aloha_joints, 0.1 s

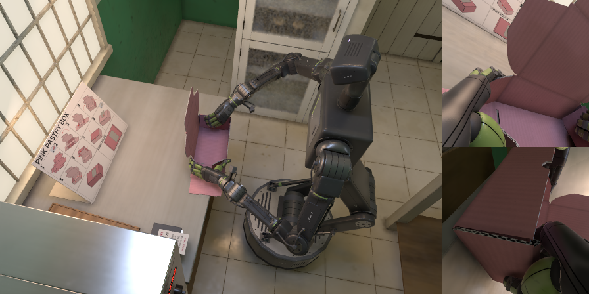R joints 39 49 -61 107 44 -29 -48, 527 -129 833, 77 -1 -64, 2 100 0, 14, tips 14 34 124, 22 63 124, 5 62 123, -12 61 121, -28 63 109. L joints 3 33 -25 107 54 -20 55, 477 86 842, 22 -92 -31, -97 -24 2, 96, tips 15 37 106, 21 -130 107, 4 -130 108, -12 -131 104, -31 -125 83. Torso joints 402. Base. Camera 322 848 2075, 8 -56 -83, -98 -21 4
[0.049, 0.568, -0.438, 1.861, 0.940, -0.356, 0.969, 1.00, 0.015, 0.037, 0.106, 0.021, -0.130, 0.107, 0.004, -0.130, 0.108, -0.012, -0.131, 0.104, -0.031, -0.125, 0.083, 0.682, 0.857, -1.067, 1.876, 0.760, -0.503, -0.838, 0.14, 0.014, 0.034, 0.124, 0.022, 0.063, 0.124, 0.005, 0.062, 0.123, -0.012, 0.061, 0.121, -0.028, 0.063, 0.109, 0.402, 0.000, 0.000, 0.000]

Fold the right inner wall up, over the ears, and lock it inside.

[0.047, 0.555, -0.433, 1.861, 0.926, -0.362, 0.973, 1.00, 0.016, 0.036, 0.108, 0.022, -0.128, 0.108, 0.004, -0.130, 0.108, -0.012, -0.131, 0.104, -0.030, -0.126, 0.083, 0.712, 0.870, -1.107, 1.861, 0.822, -0.477, -0.887, 0.00, 0.023, 0.069, 0.107, 0.021, 0.048, 0.119, 0.005, 0.050, 0.118, -0.012, 0.061, 0.121, -0.028, 0.063, 0.109, 0.402, 0.000, 0.000, 0.000]
